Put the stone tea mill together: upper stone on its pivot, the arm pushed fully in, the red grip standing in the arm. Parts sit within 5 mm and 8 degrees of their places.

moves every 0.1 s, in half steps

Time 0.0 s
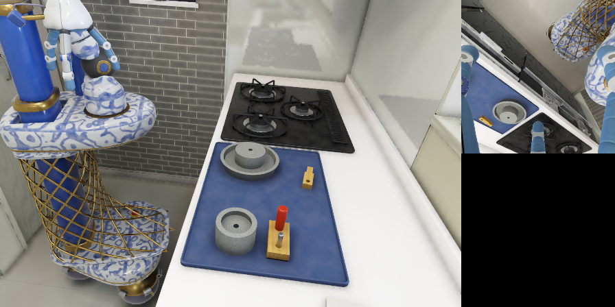C533 R414558421500600500483500598142t500418647i571541647m429541647e367506486

hold
B501497500
B503489500
B506477500
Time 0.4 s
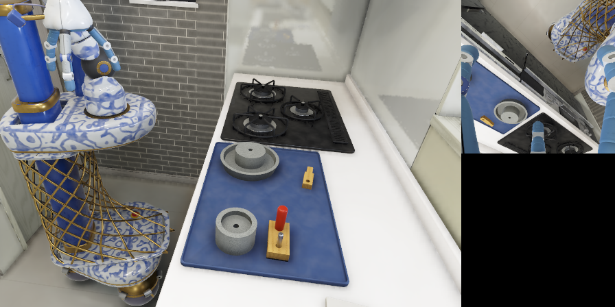C533 R416558418500600500483500598142t500418647i571541647m429541647e368506484

B508467501
B511458501
B512452500
B513448500
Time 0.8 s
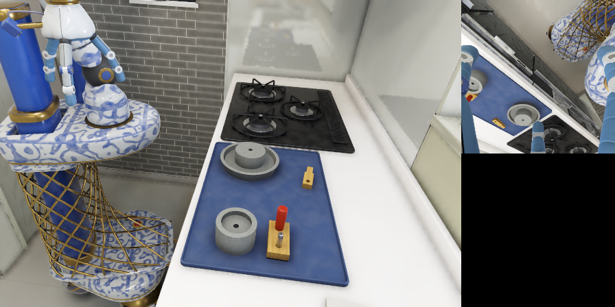C533 R424558400500600500483500598142t500418647i571541647m429541647e375506468

B514446501
B514447501
B513451501
B511457500
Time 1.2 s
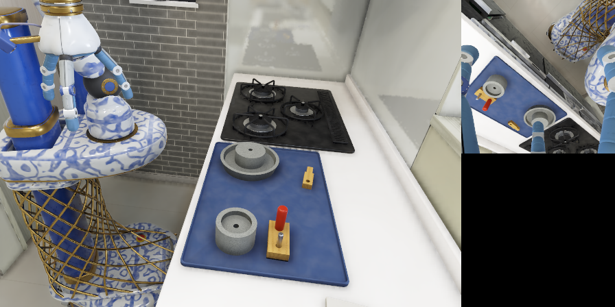C533 R434558379500600500482500598142t500418647i571541647m429541647e385506446

B509465500
B507474500
B504485500
hold
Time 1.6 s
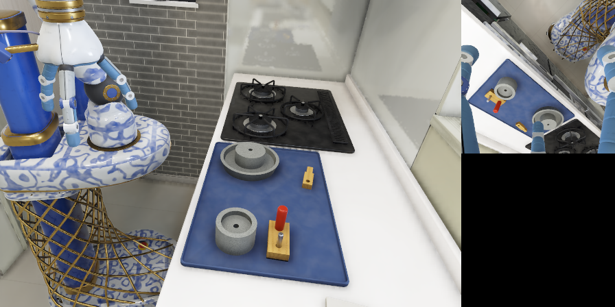C533 R438558369499600500482500598142t500418647i571541647m429541647e390506435

hold
hold
hold
R514508499500502500500t500502500i499499500m501499500
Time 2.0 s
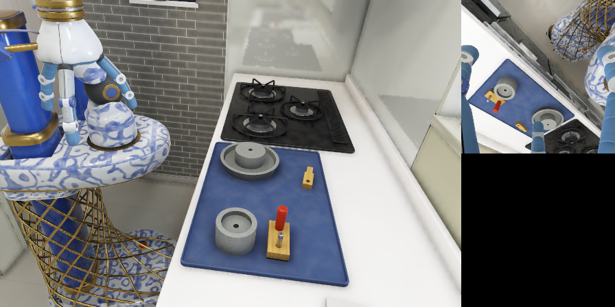C533 R438558370500600500483500598142t500418647i571541647m429541647e390506435

R528518500t500507500i494497500m506497500
R553530499500504500500t500512500i490494500m510494500
R571542499500508500500t500511500i490495500m510495500
R582550501500512500500t500509500i491495500m509495500
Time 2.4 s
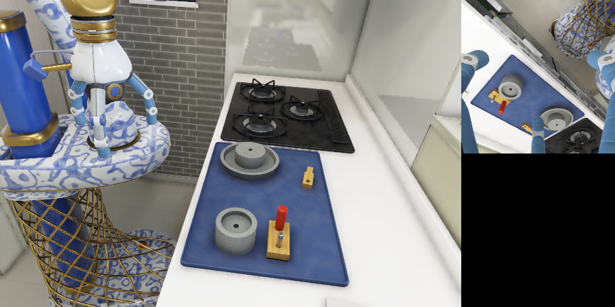C533 R450566370499600500487500599123t500431647i560535647m440535647e394507430

R587552500500514500500t500506500i491495500m509495500
R588552499499516498500t500505500i491494500m509494500
R591554499499516498500t500505500i491495500m509495500e548520454
R590554500499516498500t500506500i491495500m509495500e553522455
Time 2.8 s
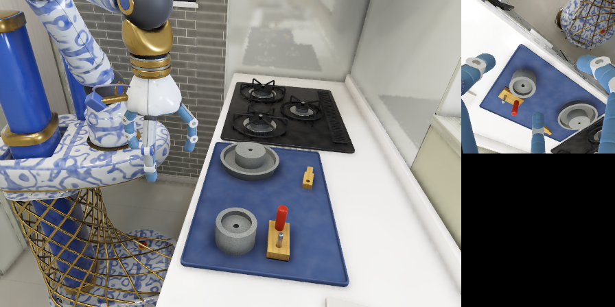C533 R470577370499600501499499600102t500437647i550529647m450529647e403511418

R592554500499518498500t500507500i491495500m509495500e555528454
R591552499499518498500t500508500i490494500m509494500e558532454
R591554499499516498500t500508500i490494500m510494500e563536457
R590554500499516498500t500508500i490494500m510494500e565538463
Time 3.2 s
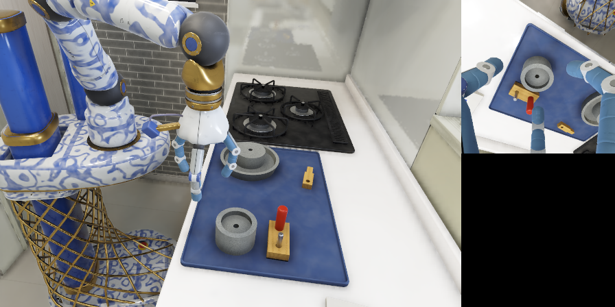C533 R490589369499600501512499599079t500447647i539522647m461522647e417518408

R588554499499518498500t500508500i490494500m511494500e569542468
R588554499499518498500t500509500i489494500m511494500
R588552499499516498500t500512500i489493500m511494500
R590552497499516498500t500512499i489493499m511493499
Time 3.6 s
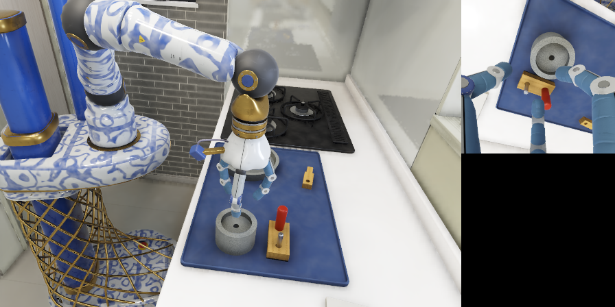C533 R509601369499600501525499597052t500459647i527515647m473515647e433529401

R590554497499514498500t500513499i495497499m506497499
R586552498498512497500t500513500i495497500m505497500e573566485
R577544500498510497500t500512500
R557534498499508498500t500501500i495497499m505497499
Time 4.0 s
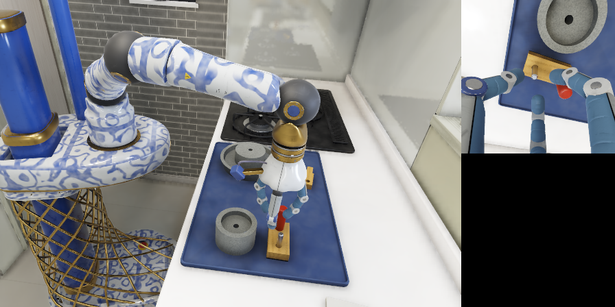C533 R527612369499600501533500594033t500474647i521512647m479512647e450543399

R537522498t500509496i485492493m515491493
R517510499499502498500t500502499i498499499m502499499
Rt500510497i492495496m508495496
Rt500512496i489493494m511494494
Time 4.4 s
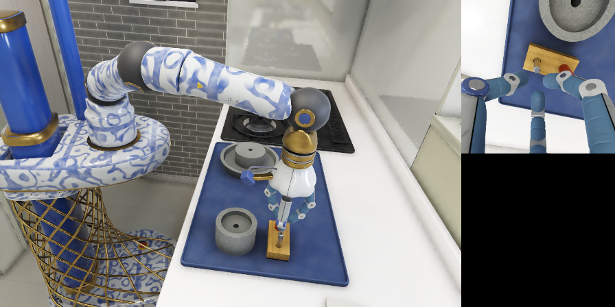C533 R530614369500600500535500594016t500480644i513507643m488507643e456548400

Rt500497502i505503503m495503503
R499502498t500494504i510506505m490506505
R499512498t500492504
R500522497i506504502
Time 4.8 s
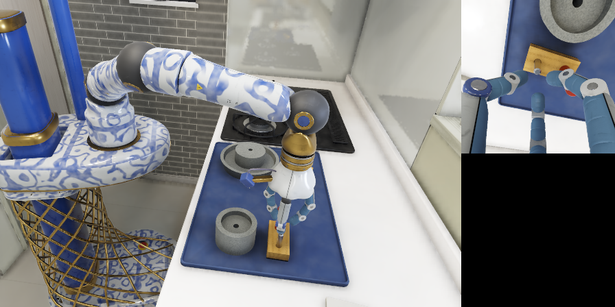C533 R530616369500600500534500594028t500477647i519510647m481511647e455548399

R500532497
R499540498
R499536498
R500530500t500503500i497498500m503498500
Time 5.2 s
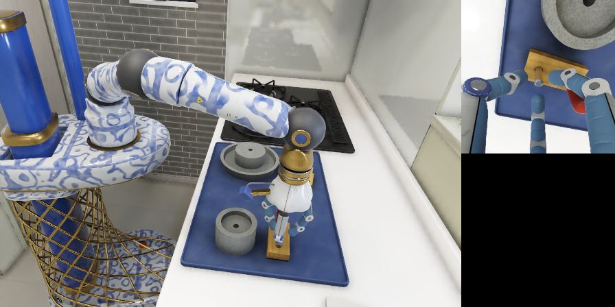C533 R530623368500600500535500594030t500477647i520511647m480511647e455551398

R498524501t500505500i495497500m505497500
R500516500t500505500
R500508500t500505500i495497500m505497500
Rt500505500i495497500m505497500
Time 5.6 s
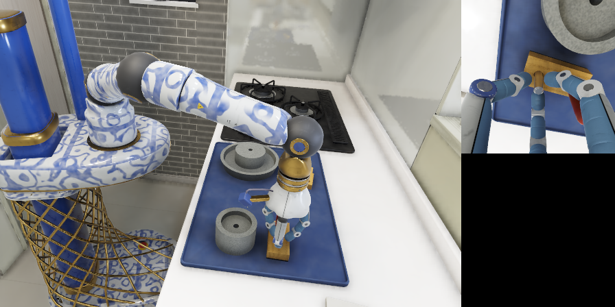C533 R530627368500600500535500594017t500483647i514508647m486508647e455552397

Rt500505500i495497500m505497500
Rt500505500i495497500m505497500
Rt500505500i495497500m506497500
Rt500501500i498499499m502499499
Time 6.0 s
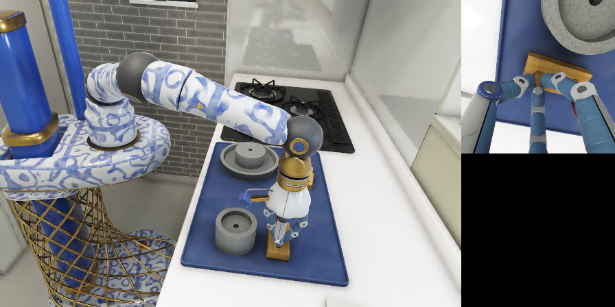C533 R530627368500600500535500594009t500487647i511506648m489506648e455552397

Rt500505497i492496495m508496495
Rt500510494i486492491m514492491
R500496500t500513492i483490488m518490488
R500482500m517490489
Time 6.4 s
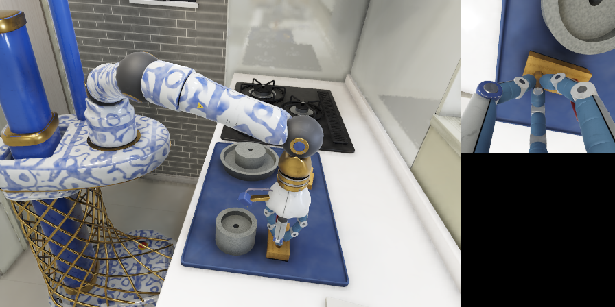C533 R530626368500600500535500594006t500489646i510505646m491505647e455552397

R500464500
R500446503500504500500t500512494i484491490
R499432508500508500500
R497420522500518500500
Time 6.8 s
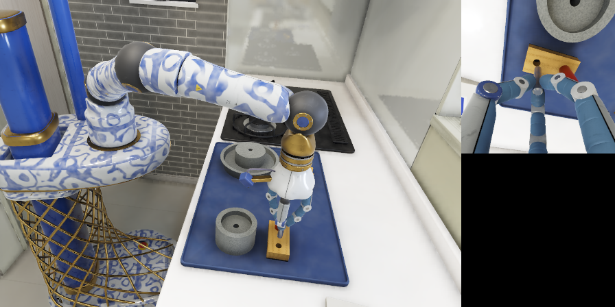C533 R530615369500600500537500593006t500488646i509505646m491505647e455548399

R496416537500528500500
R491424553500540500500
R489434570500550500500
R486450582500558500500
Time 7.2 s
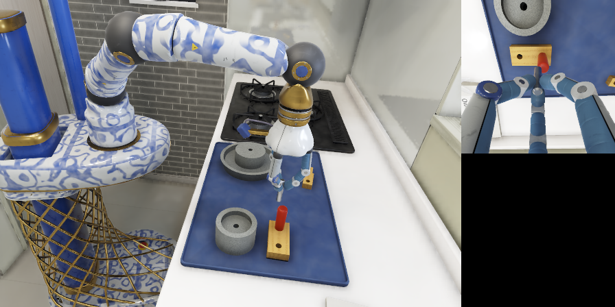C533 R528598383500600499566501575006t500488646i509505646m491505647e450536405

R486464591501564502500
R486476595503566500500
R486486595503566500500
R485494596503566500500
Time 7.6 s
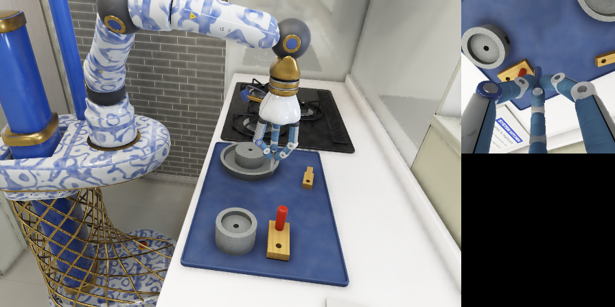C533 R525593403500600499594500534006t500488646i509505646m491505647e445524413

R485502599502566499500
R485508599502566499500
R485514596503564500500
R487520592503564500500e497480535
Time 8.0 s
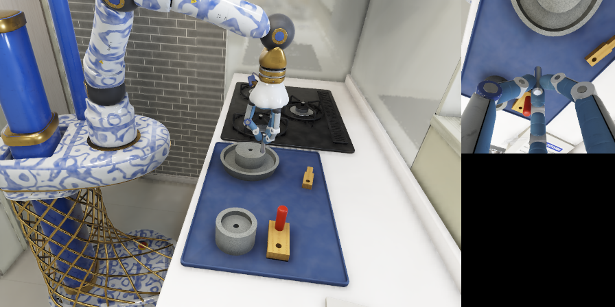C533 R522596425500600499599500485006t500488646i509505646m491505647e442515424

R487526592501566502500e500482536
R487530592501564502500e506484536
R486536588500558500500e509492524
R487542580502550499500e511500517
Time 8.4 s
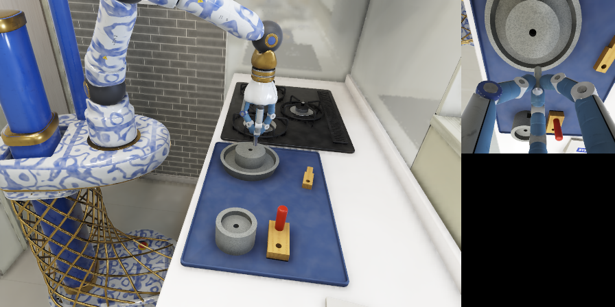C533 R519603445500600499582500443006t500488646i509505646m491505647e444512431

R490542567502540499500e515500519
R493534549500526500500i485491491
R495524529501516502500
R497514512503508500500e505506493
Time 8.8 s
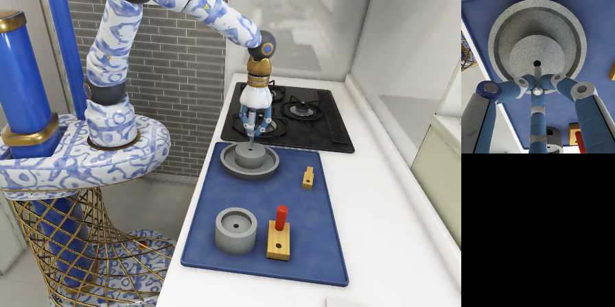C533 R517610454499600499570500429006t500488646i510505646m491505647e447512434

hold
hold
hold
R500504500i484490490m517490489
R500508500497498500500
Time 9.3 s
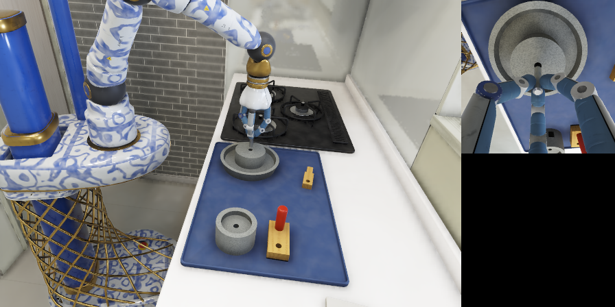C533 R517611454500600500570500429006t500488646i510505646m491505647e447513433

R500510500
R501510502t500513493i484490489m517489488
R500512500
R500512500
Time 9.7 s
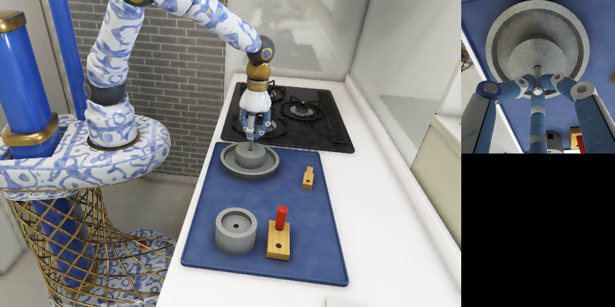C533 R517613454500600499571499429006t500488646i510505646m491505646e449514433

R500512500
R500514500e507508489
Re506508488
hold
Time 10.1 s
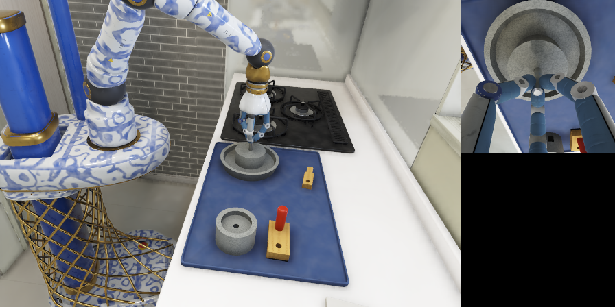C533 R517615454500600499571499429006t500488646i509505646m491505646e449515432

hold
R500504500t500510495i488493493m513492492
R500500500t500503499i496497498m504497498
R500500500t500499500i501500500m499500500
R500500500t500499500i501501500m499500500
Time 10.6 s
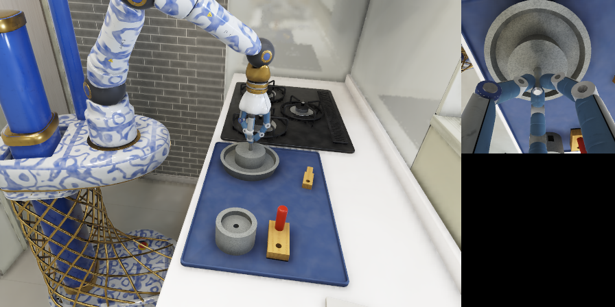C533 R517615454500600499571499429009t500487646i511505646m490505647e449515431

Rt500498500i501501500m499501500
Rt500498500i502501500m498501500
Rt500496499i503502499m497502499
hold
Rt500499500i503502500m497502500
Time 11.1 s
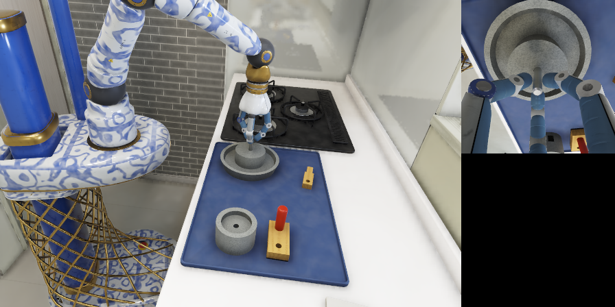C533 R517615454500600499571499429015t500483646i513507646m487507646e449515431

R500498500t500500501
R500490500t500500501
R500482500
R498478501t500499500m499501500
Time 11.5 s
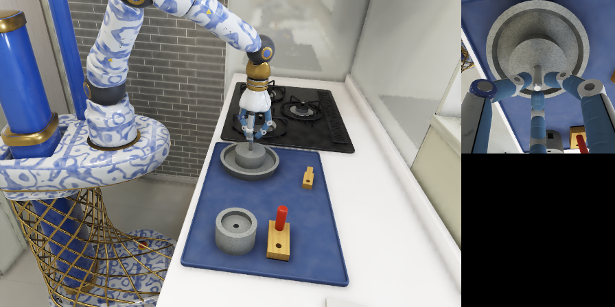C533 R517612454500600499571499429018t500483647i515508646m485508646e448514432

R500478500t500503500i498500500m502499500
R500482500503500500500t500505500i497499500m504498500
R500488500
R500494500t500505500i497498500m504498500
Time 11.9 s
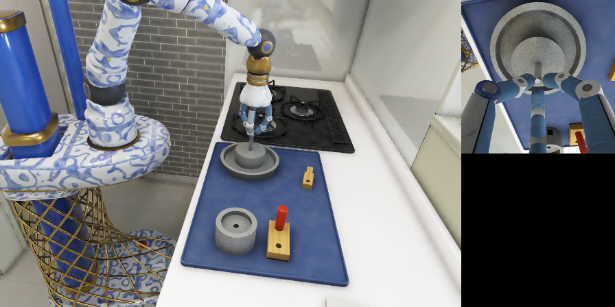C533 R517609454500600500571500429011t500487647i513508646m488507646e447513432

Rt500505500i497498500m504498500
R500502500t500505500i497498500m504498500
R500504500t500505500i497498500m504498500
R500508500t500505500i496498500m504498500
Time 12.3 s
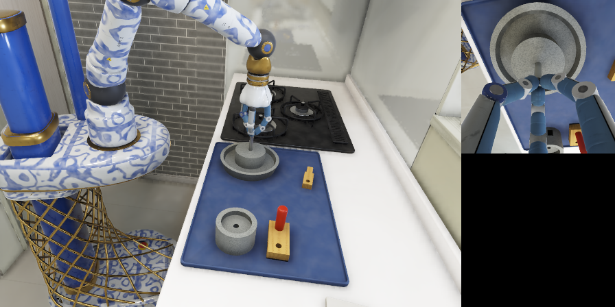C533 R517609455500600500571500429002t500493647i510505646m492505647e447513432

R500510500m504497500
R500512500i496498501m504497500
R499518498i496497500m501499499
R499526498i499499499m503497498
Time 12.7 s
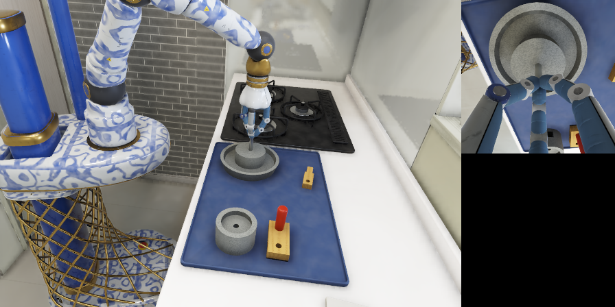C533 R517611455500600500571500429000t500494647i508505648m493506648e447514432

R499534498t500506497i493495495m509494495
R499538498t500506497m509493495
R502540499
R502536499
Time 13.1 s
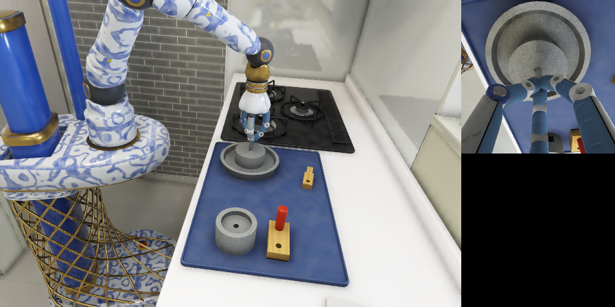C533 R517615455500600500571500429000t500496646i508506647m494506647e449515431

R500532497
R499528498
hold
hold
R500516497t500499501i497497498m503495498
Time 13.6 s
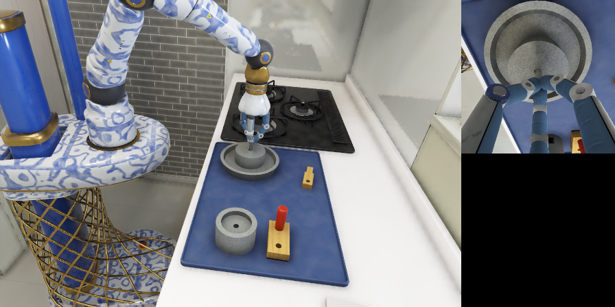C533 R517615455501600500571499429000t500496646i508506647m494506647e449515431

R500508497t500474505i518509503m481508503
R500498500t500450504i540522502m457522502
R500490500t500446502i546526500m452526500
Rt500466498i536520497m463520497
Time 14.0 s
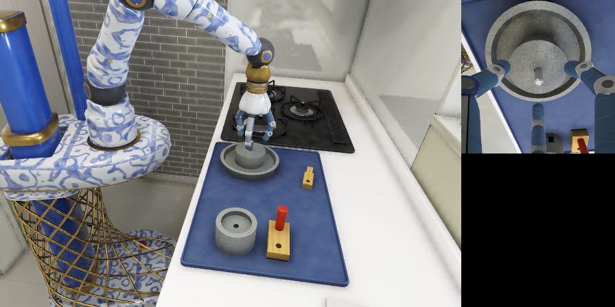C533 R517614454500600500571500429088t500447650i545526650m456526650e449515431

Rt500480496i519511496m481511496
R500498500
hold
hold
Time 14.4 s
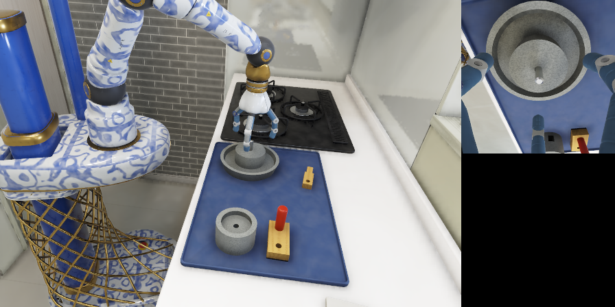C533 R517614454500600500571500429115t500434647i557533646m443533647e449515431

hold
hold
R498502481500496500500
R494502461500492500500
R490502436500484500500e479500481
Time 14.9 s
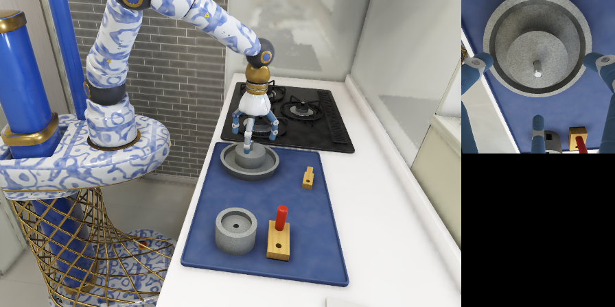C533 R517614450500600500573500432116t500434647i557533646m443533647e447515429

R487502416500478500500
R484502400500472500500
R484502393500468500500
R485500392500466500500
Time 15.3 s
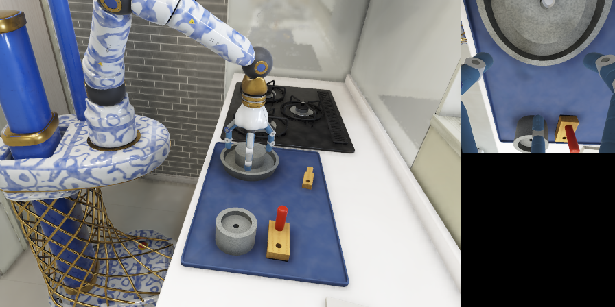C533 R513614429500600500585500448116t500434647i557533646m443533647e441517420

R485500392497466500500
R484502393497466500500
R484502393498466501500e478522459
R484504393498466501500e480526459
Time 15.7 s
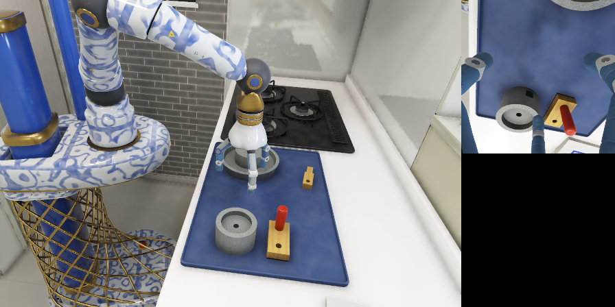C533 R510614406500600500596500472116t500434647i557533646m443533647e435522410

R485508394500466500500e481532457
R486514399499470498500
R486518409497474500500
R489518432497482500500
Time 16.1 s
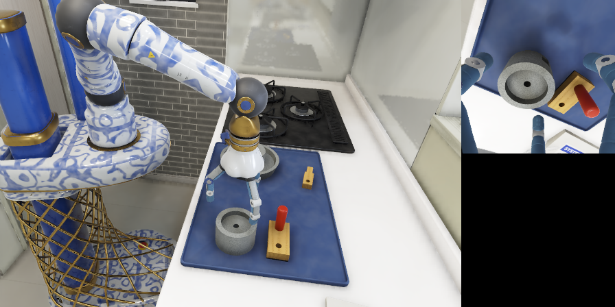C533 R507617383500600500600500495116t500434647i557533646m443533647e431529400

R492514455498490501500
R498508478498494501500
hold
hold
